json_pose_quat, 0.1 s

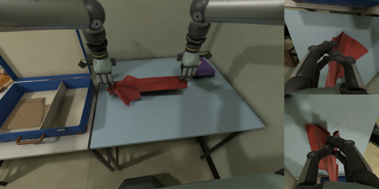R 581 -280 926, -3 -1 -100, -100 0 3, 0, tips 0 2 140, 23 -6 141, 0 11 148, -23 -3 143. L 581 103 925, -2 0 -100, 100 -1 -2, 0, tips 0 -4 140, 23 6 141, 0 -13 149, -23 5 142. Base. Head -7 49. Camera 133 -10 1335, 65 -8 -75, -12 -99 0
{"right": {"position": [0.581, -0.280, 0.926], "rotation": [0.012, 0.708, -0.706, -0.007], "gripper": 0.000, "thumb": [0.000, 0.002, 0.140], "index": [0.023, -0.006, 0.141], "middle": [0.000, 0.011, 0.148], "ring": [-0.023, -0.003, 0.143]}, "left": {"position": [0.581, 0.103, 0.925], "rotation": [0.008, -0.710, -0.704, 0.007], "gripper": 0.000, "thumb": [0.000, -0.004, 0.140], "index": [0.023, 0.006, 0.141], "middle": [0.000, -0.013, 0.149], "ring": [-0.023, 0.005, 0.142]}, "base": [0.000, 0.000, 0.000], "head": [-0.120, 0.851]}

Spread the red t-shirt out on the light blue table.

{"right": {"position": [0.579, -0.282, 0.945], "thumb": [0.000, 0.014, 0.133], "middle": [0.000, -0.007, 0.140], "ring": [-0.023, -0.006, 0.141]}, "left": {"position": [0.579, 0.101, 0.944], "rotation": [0.009, -0.710, -0.704, 0.007], "thumb": [0.000, -0.016, 0.133], "middle": [0.000, 0.008, 0.141], "ring": [-0.023, 0.006, 0.142]}, "head": [-0.119, 0.849]}
